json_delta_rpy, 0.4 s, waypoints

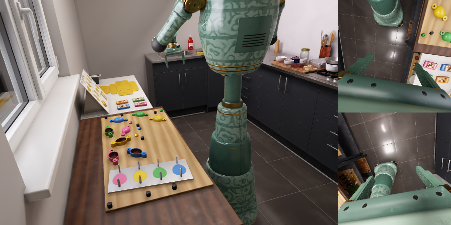R 435 -279 341, 0 0 -100, 0 -100 0, 110. L 417 224 314, -9 -9 -99, 10 99 -10, 110. Base. Camera -1219 704 695, 89 -22 -40, -27 -96 -6

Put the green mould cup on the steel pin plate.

{"right": {"position": {"x": -0.2, "y": 0.1, "z": -0.2}}, "left": {"position": {"x": -19.3, "y": 130.4, "z": -21.6}, "rotation": {"roll": -5.5, "pitch": 1.3, "yaw": -6.0}}, "base": {"forward": 0.1, "left": 0.0, "turn_left": 0.0}}
